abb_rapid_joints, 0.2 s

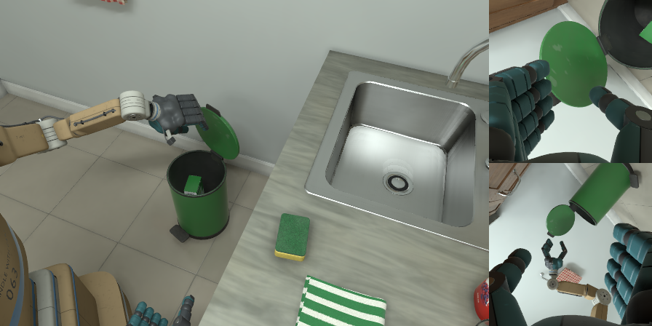R joints -13 22 118 94 -53 149, 416 -128 513, 51 82 -24, -72 26 -64, 118, tips 0 -74 181, 43 70 184, 14 70 184, -14 70 184, -43 70 184. L joints 27 49 112 24 -81 15, 669 445 623, 67 23 -70, -74 20 -64, 55, tips 0 42 180, 43 -39 183, 14 -39 183, -14 -39 183, -43 -39 183. Torso joints 174. Camera 477 -531 1550, 24 60 -76, 93 -38 0
T_ROB_R: MoveAbsJ [-12.9,21.9,118.2,93.6,-52.7,149.1], vmax, fine, tool0;
T_ROB_R: g_MoveTo 118.2;
T_ROB_R: Set_thumb [0.0,-73.7,180.7];
T_ROB_R: Set_index [42.7,70.3,183.8];
T_ROB_R: Set_middle [14.2,70.3,183.8];
T_ROB_R: Set_ring [-14.2,70.3,183.8];
T_ROB_R: Set_little [-42.7,70.3,183.8];
T_ROB_L: MoveAbsJ [26.7,49.0,112.4,23.8,-81.2,14.9], vmax, fine, tool0;
T_ROB_L: g_MoveTo 55.4;
T_ROB_L: Set_thumb [0.0,42.2,180.1];
T_ROB_L: Set_index [42.7,-39.0,183.3];
T_ROB_L: Set_middle [14.2,-39.0,183.3];
T_ROB_L: Set_ring [-14.2,-39.0,183.3];
T_ROB_L: Set_little [-42.7,-39.0,183.3];
Set_torso [173.9];

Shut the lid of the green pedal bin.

T_ROB_R: MoveAbsJ [-12.9,21.9,118.3,93.6,-52.7,149.2], vmax, fine, tool0;
T_ROB_R: g_MoveTo 118.8;
T_ROB_R: Set_thumb [0.0,-73.3,180.7];
T_ROB_R: Set_index [42.7,70.8,183.7];
T_ROB_R: Set_middle [14.2,70.8,183.7];
T_ROB_R: Set_ring [-14.2,70.8,183.7];
T_ROB_R: Set_little [-42.7,70.8,183.7];
T_ROB_L: MoveAbsJ [32.7,48.7,107.1,23.8,-81.4,21.0], vmax, fine, tool0;
T_ROB_L: g_MoveTo 54.1;
T_ROB_L: Set_thumb [0.0,42.2,181.1];
T_ROB_L: Set_index [42.7,-40.0,183.3];
T_ROB_L: Set_middle [14.2,-40.0,183.3];
T_ROB_L: Set_ring [-14.2,-40.0,183.3];
T_ROB_L: Set_little [-42.7,-40.0,183.3];
